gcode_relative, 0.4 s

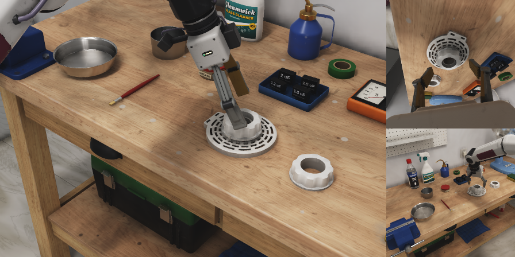R 740 -24 71, 22 -34 -91, 84 54 0, 104. Camera -15 -525 685, 62 51 -60, 63 -78 0

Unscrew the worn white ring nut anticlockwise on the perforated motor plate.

G91 G1 X-1.1 Y-2.9 Z-10.4 A0.5 B-0.2 C-1.5 S91.9
